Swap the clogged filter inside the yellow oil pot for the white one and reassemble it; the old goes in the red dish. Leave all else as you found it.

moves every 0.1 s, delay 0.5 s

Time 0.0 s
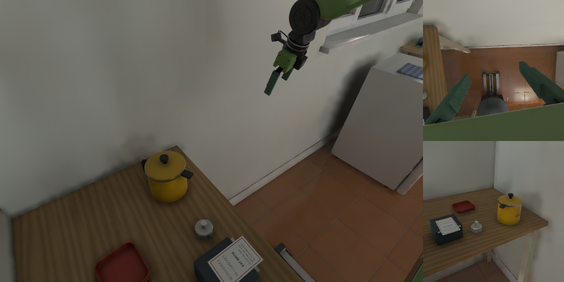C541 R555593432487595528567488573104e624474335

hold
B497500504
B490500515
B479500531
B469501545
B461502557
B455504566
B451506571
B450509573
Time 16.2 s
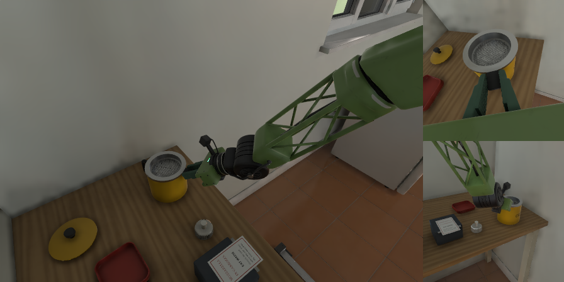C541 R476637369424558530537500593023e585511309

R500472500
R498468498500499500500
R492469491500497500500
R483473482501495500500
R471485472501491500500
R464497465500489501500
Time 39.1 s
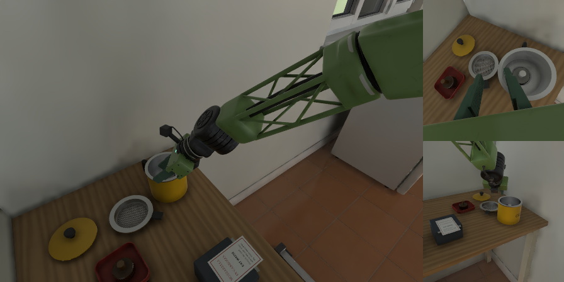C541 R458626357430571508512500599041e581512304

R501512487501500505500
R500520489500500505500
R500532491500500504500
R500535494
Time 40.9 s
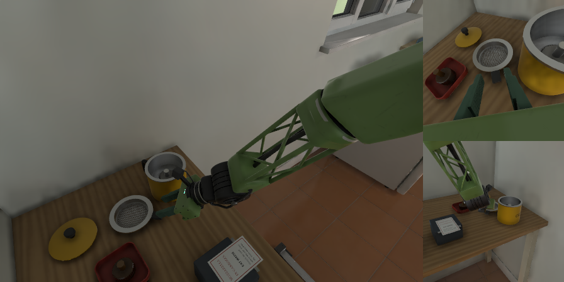C541 R459648344420559510512500599041e572519303

R498509501
R499506501
R500503500
R500501500
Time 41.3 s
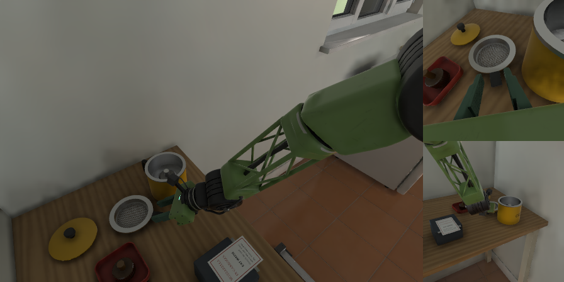C541 R454656345419558510512500599041e566527305

hold
R500500500500500500471
hold
hold
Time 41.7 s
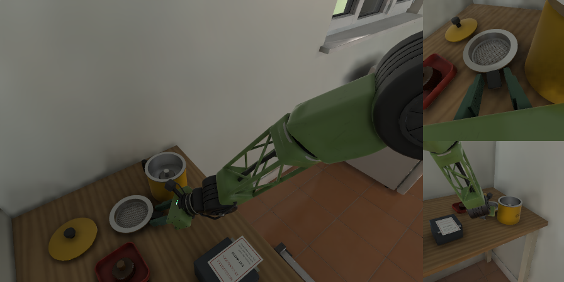C541 R452661345419558510512500599041e563531307

hold
hold
hold
hold
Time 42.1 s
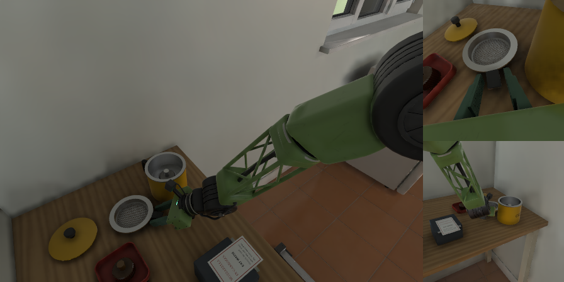C541 R452661345419558510512500599039e563531307

hold
R500489500
R500475500
R500459500
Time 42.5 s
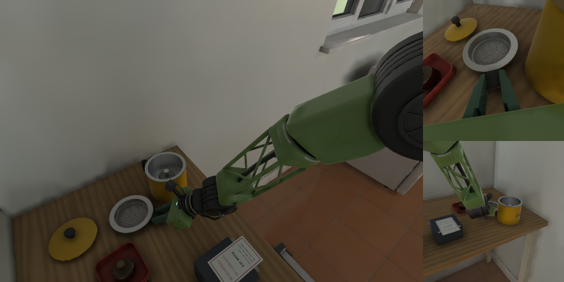C541 R452661345419558510512500599023e563531307

R500450501
R502445502
R505444505500501500500
R512449512500504500500
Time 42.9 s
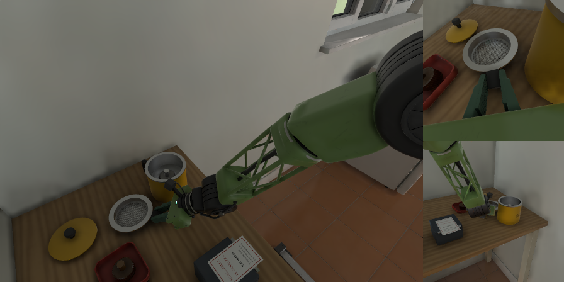C541 R452658345419558510512500599023e563530306

R521454521500508500500
R530466530500511500500
R535479536500513500500
R533494535500513500500
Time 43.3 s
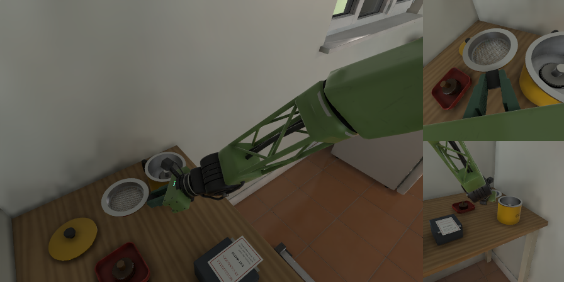C541 R453637345419558510512500599023e572518302

R528505528501510500500
R516514517501506500500
R507517507
R500515501
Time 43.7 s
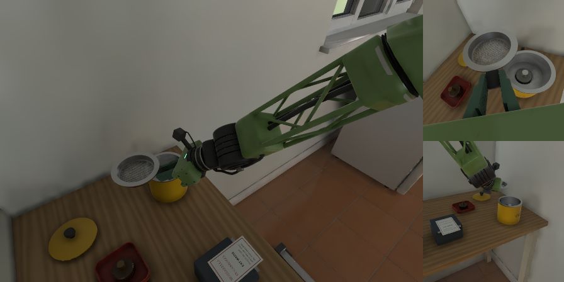C541 R463620355421558520525500597023e585506299

R500509500
R500504500
hold
hold
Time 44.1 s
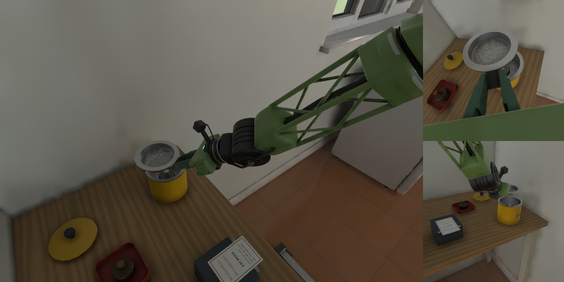C541 R473622366424558530537500593023e590504302

hold
hold
R506502506
R511505511
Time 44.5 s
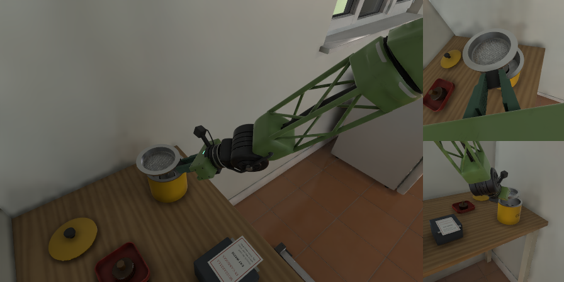C541 R473626366424558530537500593023e588506303

R510510510
R504513505
R501513502500501500500
R501512501
R500512500
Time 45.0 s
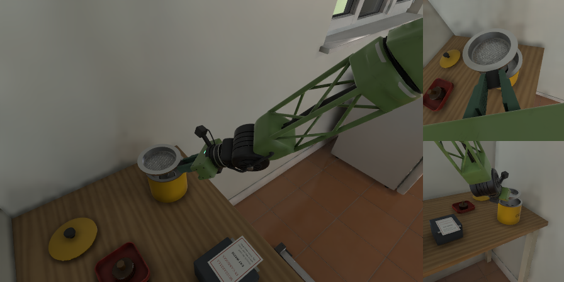C541 R474627367424558530537500593023e588506304

R500513500
R500511500
R500507500
R500504500
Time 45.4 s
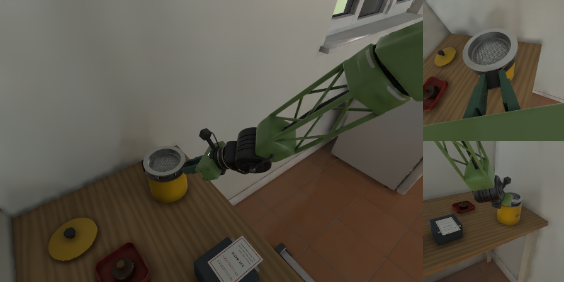C541 R476632369424558530537500593023e588508307

hold
hold
hold
R500500500500500500519
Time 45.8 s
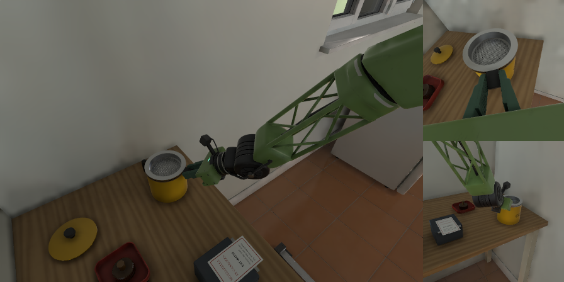C541 R476637369424558530537500593023e585511309

hold
hold
hold
hold
hold
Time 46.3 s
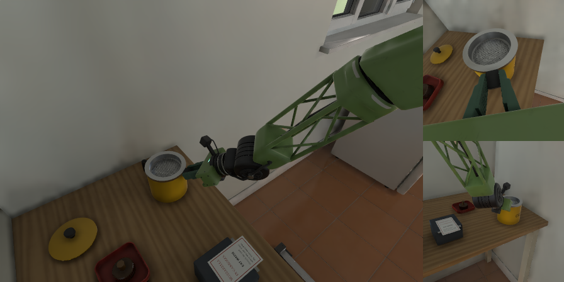C541 R476637369424558530537500593023e585511309

hold
hold
R500489500
R499478499
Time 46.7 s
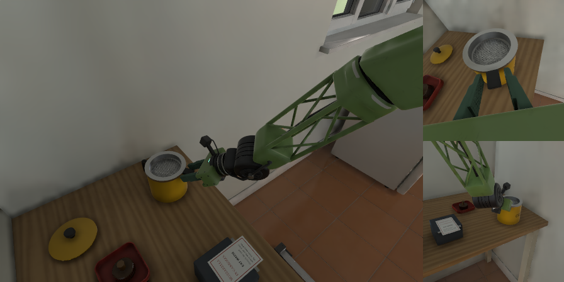C541 R476637369424558530537500593042e585511309

R492471495500498500500
R482474490500496499500
R469487484500494499500
R458499478500493500503
R451508474500492500503
R451507473500491501500
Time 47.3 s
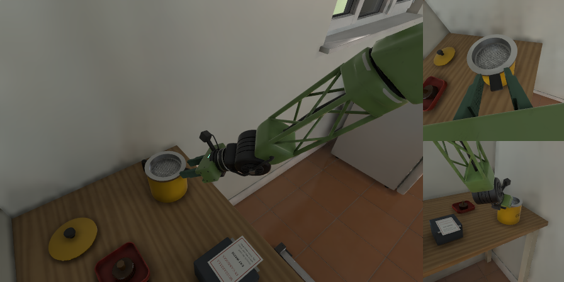C541 R476631369424558530537500593042e587509307

R452507473500491501500
R451509474500491500500
R451508473500491500500
R452507474500491501500
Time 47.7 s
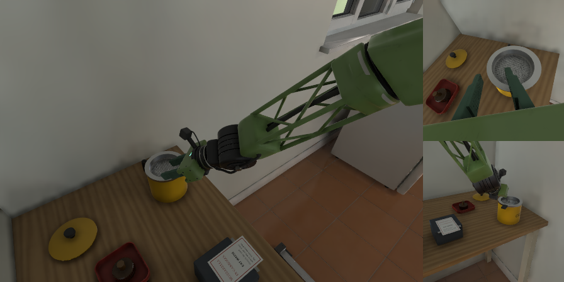C541 R461627361422559523528500596045e584509303

R452508474500491501500
R451508474500491500503
R451508473500491500500
R453508474500491501500
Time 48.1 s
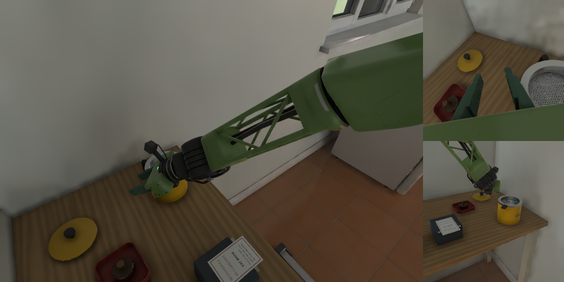C541 R440630350420559513516500599045e571519301

R457512477500492501500
R464516481500494501500
R477517488500496501500
R489515494
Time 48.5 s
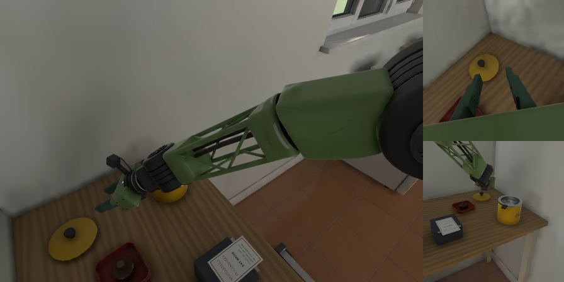C541 R419634339419559502502500600048e559530298

R497512498
R499508499
R500503500
hold
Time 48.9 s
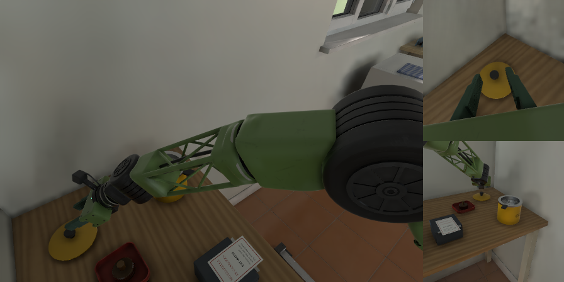C541 R402640330419558494492500600048e548544296

hold
hold
hold
R493507499
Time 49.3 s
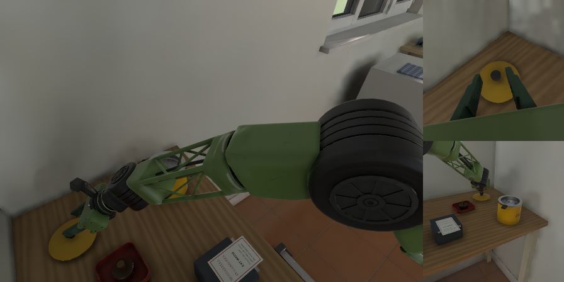C541 R401644329419558493491500600048e545549296

R486514499
R482522498
R483522498
R487520499
R492516500500500500500
R497509500
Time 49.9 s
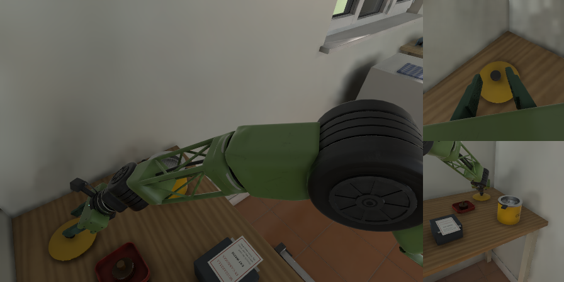C541 R400645329419558493491500600048e544550296

R498506499
R499503500
R500501500
hold
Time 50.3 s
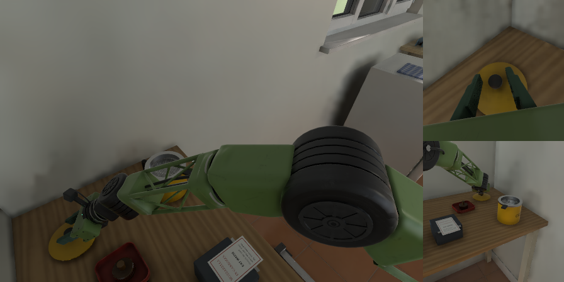C541 R393654328419558493491500600048e538561297

R500500500500500500468
R500500500
hold
hold
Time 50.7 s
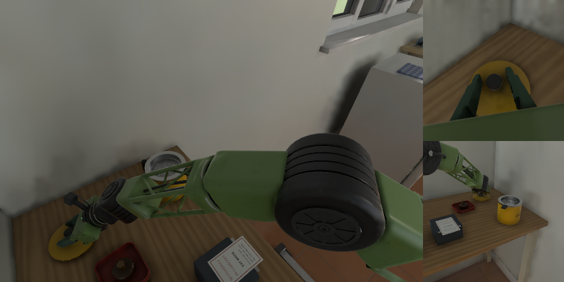C541 R392657328419558493491500600048e537563297

hold
hold
hold
hold
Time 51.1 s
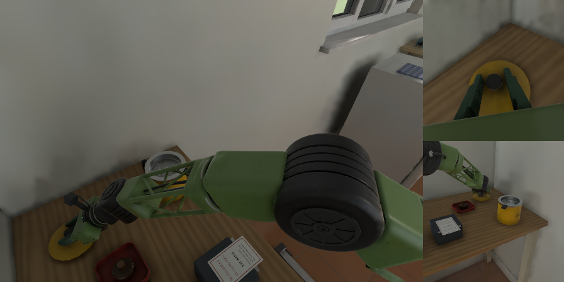C541 R392658328419558493491500600034e537563297

R500488500
R502475502
R510461506500501500500
R518457512
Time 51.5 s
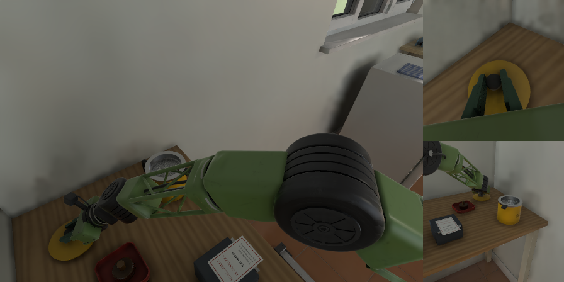C541 R392658328419558493491500600026e537563297

R529459519500502500500
R537468525500504500500
R542475528500504500500
R544479529500504499500
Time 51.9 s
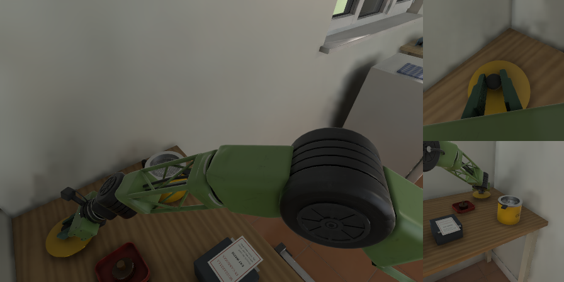C541 R393651328419558493491500600026e538560297

R545480530500504499500
R545480530500505499500
R545481530500505500500
R545481530500504500500
